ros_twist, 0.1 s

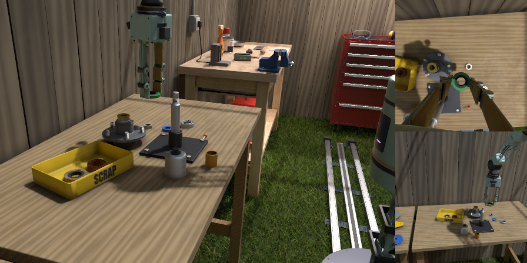R 891 156 159, 2 0 -100, -22 -98 0, 57. Base. Camera 423 1234 460, 25 -90 -36, -96 -28 3

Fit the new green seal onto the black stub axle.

twist: {linear: {x: -0.152, y: 0.124, z: 0.116}, angular: {x: 0.00, y: 0.00, z: 0.00}}
gripper: {position: 0.048}
cmd_vel: {linear: {x: 0.000, y: 0.000}, angular: {z: 0.00}}
